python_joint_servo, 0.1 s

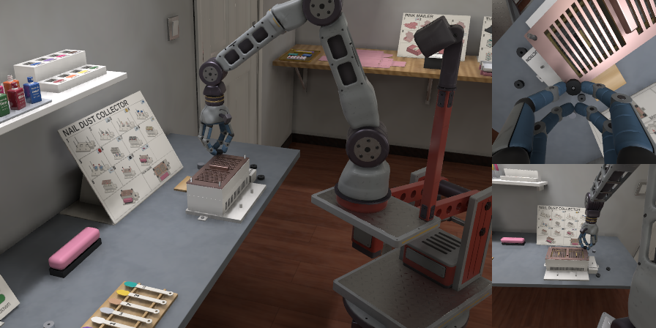R joints 49 16 113 0 52 -46, 629 -353 898, 0 1 -100, 100 -5 0, 19, tips 18 -18 146, 18 17 146, -18 8 144, -18 -8 144. Torso joints 276. Base. Camera 1489 954 1530, -55 -73 -40, -80 60 0
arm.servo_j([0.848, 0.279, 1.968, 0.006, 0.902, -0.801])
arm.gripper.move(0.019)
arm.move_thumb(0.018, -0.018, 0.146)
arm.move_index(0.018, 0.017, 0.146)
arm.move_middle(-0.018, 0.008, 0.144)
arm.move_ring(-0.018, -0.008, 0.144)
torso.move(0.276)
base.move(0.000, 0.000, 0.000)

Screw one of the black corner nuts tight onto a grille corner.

arm.servo_j([0.857, 0.264, 1.991, -0.001, 0.892, -0.282])
arm.gripper.move(0.004)
arm.move_thumb(0.018, -0.011, 0.144)
arm.move_index(0.018, 0.008, 0.143)
arm.move_middle(-0.018, 0.008, 0.143)
